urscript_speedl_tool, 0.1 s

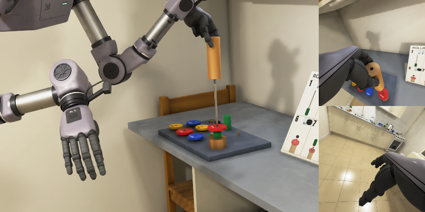R -163 394 1109, 23 97 -7, 7 -9 -99, 96, tips 15 -12 123, 26 105 124, 5 106 125, -16 106 122, -40 102 103. L 165 229 1796, 33 94 -10, -37 3 -93, 39, tips 15 -19 124, 23 -73 125, 5 -73 125, -12 -43 56, -28 -40 50. Base. Camera 623, -2 24 97, 100 7 0

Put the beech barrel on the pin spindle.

speedl(in_tool([0.000, 0.000, 0.000, 0.00, 0.00, 0.00]), a=5) # right
rq_move(0) # right
set_thumb([0.000, 0.000, 0.000]) # right
set_index([0.000, 0.000, 0.000]) # right
set_middle([0.000, 0.000, 0.000]) # right
set_ring([0.000, 0.000, 0.000]) # right
set_little([0.000, 0.000, 0.000]) # right
speedl(in_tool([-0.013, 0.002, 0.008, 0.04, -0.01, 0.01]), a=5) # left
rq_move(191) # left
set_thumb([0.000, 0.000, 0.000]) # left
set_index([0.000, 0.000, 0.000]) # left
set_middle([0.000, 0.000, 0.000]) # left
set_ring([0.000, 0.000, 0.000]) # left
set_little([0.000, 0.000, 0.000]) # left
set_base([0.000, 0.000, 0.00])
